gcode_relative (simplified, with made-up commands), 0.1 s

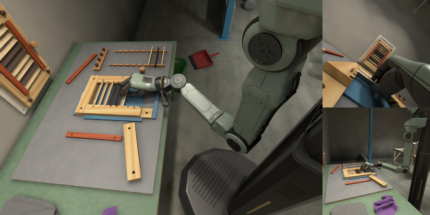R 590 113 45, 62 42 -66, 54 39 75, 2, tips 20 45 149, 31 66 150, 9 66 150, -13 51 67. Base. Camera 16 401 746, 44 -38 -81, -74 -66 -10

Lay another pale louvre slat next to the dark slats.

G91 G1 X-0.5 Y0.2 Z0.7 A0.0 B0.0 C0.0 S3.4
M100 (index) 0.0 1.0 0.0
M100 (middle) 0.0 1.0 0.0
